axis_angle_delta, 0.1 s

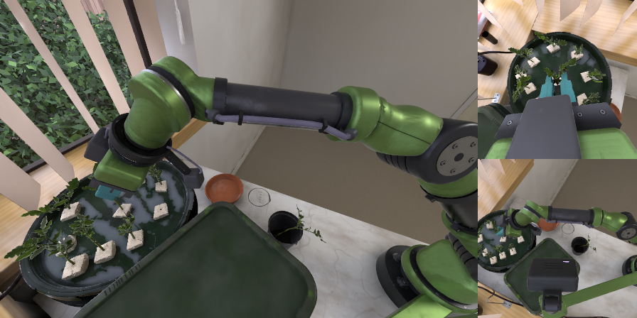R 308 611 1021, 28 62 -74, 94 -32 9, 17. Camera 58 471 1253, 69 -26 -67, -35 -94 0

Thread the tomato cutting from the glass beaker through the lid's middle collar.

position: 0.1 0.0 -1.0; rotation: -0.11 0.99 0.00 1.1; gripper: 1.3
